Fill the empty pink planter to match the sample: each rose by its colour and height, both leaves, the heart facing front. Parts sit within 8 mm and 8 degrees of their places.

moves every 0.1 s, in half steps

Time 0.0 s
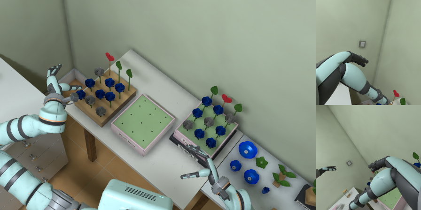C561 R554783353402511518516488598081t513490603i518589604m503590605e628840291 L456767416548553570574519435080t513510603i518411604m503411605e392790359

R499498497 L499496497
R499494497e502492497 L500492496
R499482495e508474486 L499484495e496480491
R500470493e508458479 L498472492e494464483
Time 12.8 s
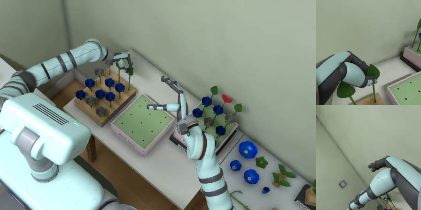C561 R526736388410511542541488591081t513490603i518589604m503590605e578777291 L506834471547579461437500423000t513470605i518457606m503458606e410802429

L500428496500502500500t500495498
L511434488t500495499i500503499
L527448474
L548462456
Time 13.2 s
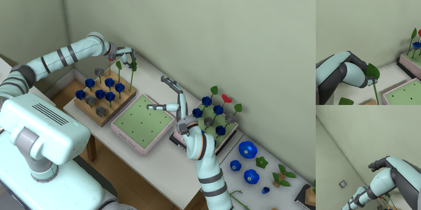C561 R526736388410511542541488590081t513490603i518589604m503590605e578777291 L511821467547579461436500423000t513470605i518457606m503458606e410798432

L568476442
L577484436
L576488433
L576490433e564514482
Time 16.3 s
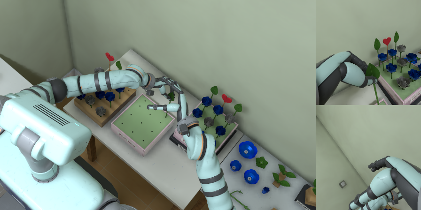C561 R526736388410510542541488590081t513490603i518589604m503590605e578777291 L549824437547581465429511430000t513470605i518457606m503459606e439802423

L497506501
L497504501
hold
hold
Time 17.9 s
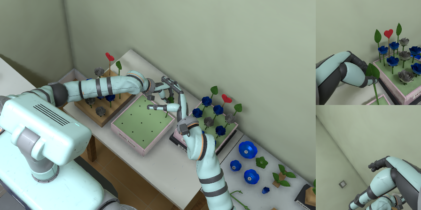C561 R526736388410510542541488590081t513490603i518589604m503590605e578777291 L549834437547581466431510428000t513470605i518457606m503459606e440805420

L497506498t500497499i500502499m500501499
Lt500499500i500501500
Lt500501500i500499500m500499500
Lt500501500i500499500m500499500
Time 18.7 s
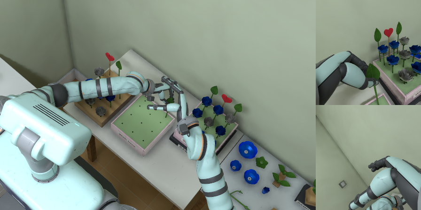C561 R526736388410510542541488590081t513490603i518589604m503590605e578777291 L549835437547581466431510428009t513475605i518452606m503453606e439805420

Lt500502499i500492499
Lt500499500i500496500
hold
Lm500500499
hold
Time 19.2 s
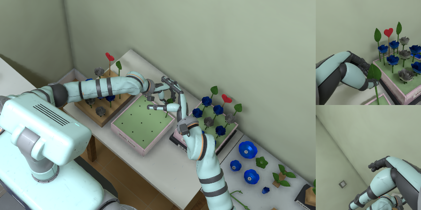C561 R526736388410510542541488590081t513490603i518589604m503590605e578777291 L549835437547581466431510428015t513475605i518447606m503447605e439805420

hold
L490480506499498502500t500502499i500498499m500498500
L478464515
L462454526t500501500i500498500
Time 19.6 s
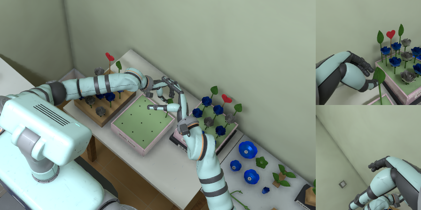C561 R526736388410510542541488590081t513490603i518589604m503590605e578777291 L546830439547582466432509427018t513476604i518445605m503445605e438804422

L445454540
L429466554497500501500
L419480564496498500500
L415492566496498500500
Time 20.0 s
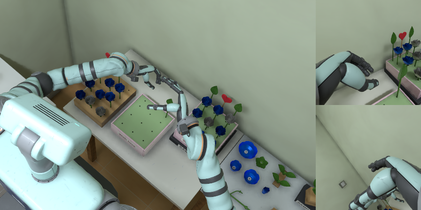C561 R526736388410510542541488590081t513490603i518589604m503590605e578777291 L530824452547581465433508427019t513476605i518445605m503445605e425801428

L414496568496498502500
L414496568496498502500
L414496568496498500500
L414496568496498500500
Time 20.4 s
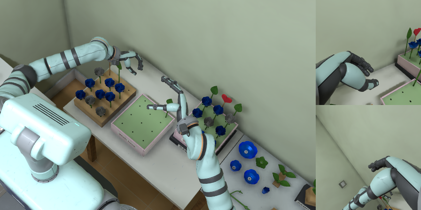C561 R526736388410511542541488590081t513490603i518589604m503590605e578777291 L511824467547580463434505425019t513476605i518445605m503445605e411798432

L415496566496498502500
L415496566496498502500
L414496568496496500500
L415498566497496501500
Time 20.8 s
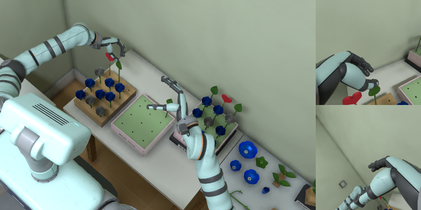C561 R526736388410511542541488590081t513490603i518589604m503590605e578777291 L493824483547579462435502424019t513476605i518445605m503445605e401793434

L418498566496498502500
L426498559
L437500549499498502500
L460508530
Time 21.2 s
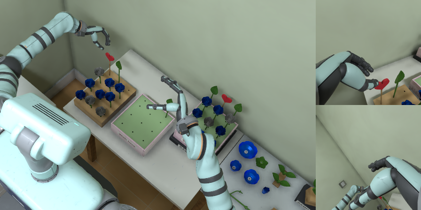C561 R526736388410511542541488590081t513490603i518589604m503590605e578777291 L477824495547579461436500423019t513476605i518445605m503445605e399790435

L480514514
L492510502500500500500
hold
L499498497
hold
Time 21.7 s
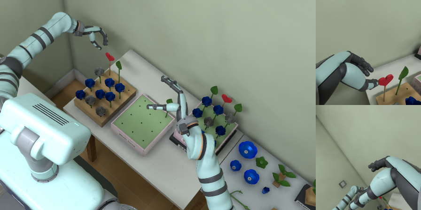C561 R526736388410511542541488590081t513490603i518589604m503590605e578777291 L476827496547579460436500423019t513476605i518445605m503445605e399791435

L502498497
L510512490
L517528482
L522536478
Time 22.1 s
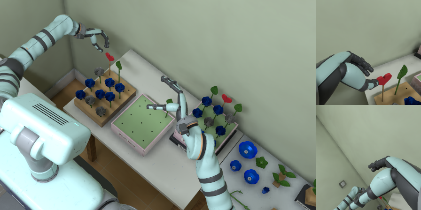C561 R526736388410511542541488590081t513490603i518589604m503590605e578777291 L478830495547579460436500423019t513476605i518445605m503445605e400792434

L526538476t500497500i500503500m500503500
L521532480500498500500t500494500i500506500m500505500
L513522485i500506500
L508512491t500495500i500506500m500505500
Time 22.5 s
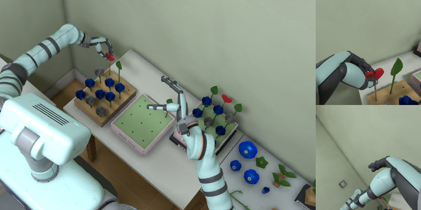C561 R526736388410511542541488590081t513490603i518589604m503590605e578777291 L483838491547579461437499423010t513472605i518449606m503449605e403797432

Lt500495500i500506500m500505500
Lt500495500i500506500m500505500
Lt500498500i500505500m500505500
Lt500496498i500504498m500501499
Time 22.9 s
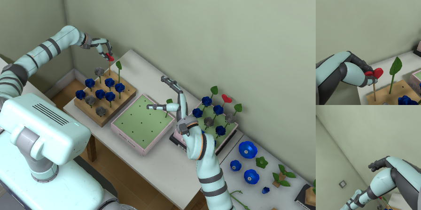C561 R526736388410511542541488590081t513490603i518589604m503590605e578777291 L483838490547579461437500423003t513470605i518454607m503454606e403797432

Lt500494498i499504498
Li499503498
L499496497i500501499
L499494497t501494498i500501499
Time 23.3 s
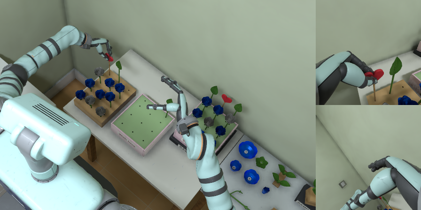C561 R526736388410511542541488590081t513490603i518589604m503590605e578777291 L483838490547579461437499423003t512471605i517456606m503454605e403797432

L498478496i500500499
L498458496501502498500t501495499i500500499
L498440496i500500499
L501428498t501495499i500500499
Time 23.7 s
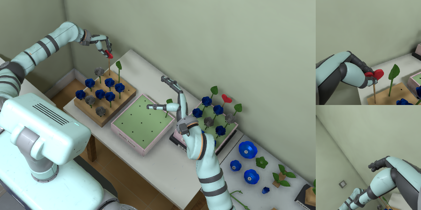C561 R526736388410511542541488591081t513490603i518589604m503590605e578777291 L483831490548579461436500423003t512471605i518456606m503454605e400794433

L514434496i500500499
L532446497i500499500
L558466496t501496499
L581480487
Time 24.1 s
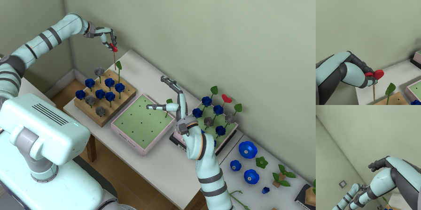C561 R526736388410511542541488590081t513490603i518589604m503590605e578777291 L490820490548579461436500423003t512471605i518456606m503453605e404789437

L590488469
L585490452
L581490441
L578490437
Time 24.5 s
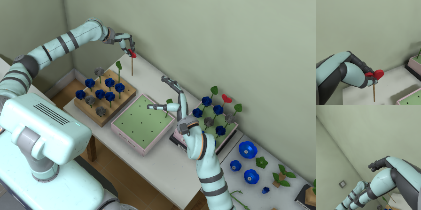C561 R526736388410511542541488591081t513490603i518589604m503590605e578777291 L510818481547579461436500423003t512471605i518456606m503453605e414790437

L575490435
L575490435
L572492431
L568492426
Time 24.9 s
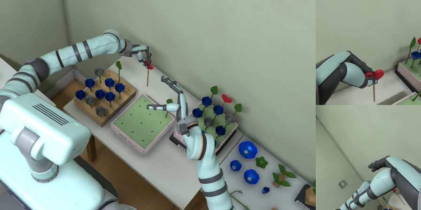C561 R526736388410511542541488590081t513490603i518589604m503590605e578777291 L527817467548579461436500423003t512471605i518456606m503453605e423791436

L554492423
L539492421
L521498429
L507506444
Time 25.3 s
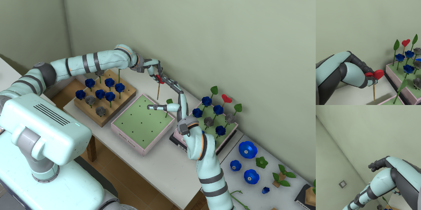C561 R526736388410510542541488591081t513490603i518589604m503590605e578777291 L536816450548579461436500423003t512471605i518456606m503453605e428794433

L500516468
L497524489
L498516499
hold
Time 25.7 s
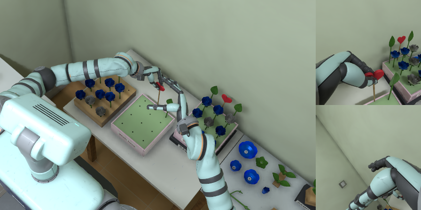C561 R526736388410511542541488590081t513490603i518589604m503590605e578777291 L537820446548579461436500423003t512471605i518456606m503453605e428797431

hold
hold
L498502499494500506500
L499508502491500511500
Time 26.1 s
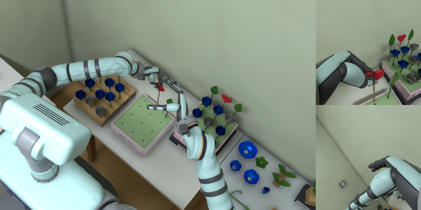C561 R526736388410511542541488590081t513490603i518589604m503590605e578777291 L537822446545579459436496423003t512471605i518456606m503453605e429796431

L499504502
hold
hold
hold
L497500498
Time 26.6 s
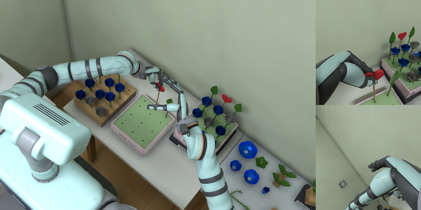C561 R526736388410510542541488590081t513490603i518589604m503590605e578777291 L537822447544579458436494423003t512471605i518456606m503453605e430796431

L495502497
L497504498
L500504500
L500506500
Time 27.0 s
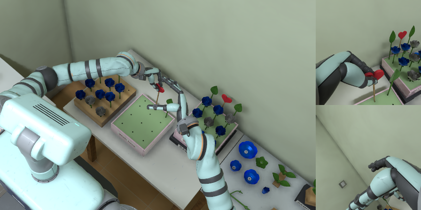C561 R526736388410511542541488590081t513490603i518589604m503590605e578777291 L537824446544579458436494423003t512471605i518456606m503453605e430796431

L498504499
hold
L497498498
hold
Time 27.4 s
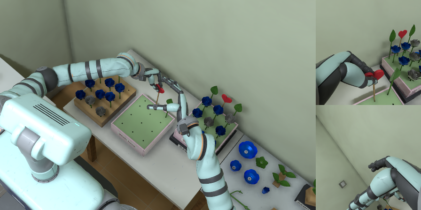C561 R526736388410510542541488590081t513490603i518589604m503590605e578777291 L537825446544579458436494423003t512471605i518456606m503453605e430797431

hold
L500506500497494501500
L503516502496488502500
L503524502498486503500
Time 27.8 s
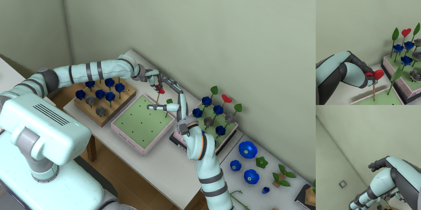C561 R526736388410511542541488590081t513490603i518589604m503590605e578777291 L537827447545579459441492420003t512471605i518456606m503453605e431798430

L501526503499488502500
L499522502500492500500
L498518499
L497512498
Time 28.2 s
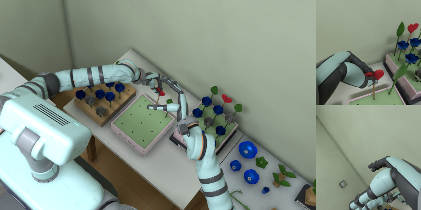C561 R526736388410510542541488590081t513490603i518589604m503590605e578777291 L538833447547579461445491417003t512471605i518456606m503453605e432800428

L497506498t501497499
Lt500499500
Lt500501500m500499500
Lt500501500i500498501m500498500
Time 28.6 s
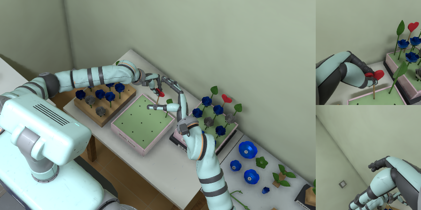C561 R526736388410511542541488590081t513490603i518589604m503590605e578777291 L538834447547579461445491417005t512473606i517457606m503453605e432801427

Lt500502500i500497501m500497500
Lt500502500i500496501m500497500
Lt500505499i500492500m500494500
Lt501502499i500488500
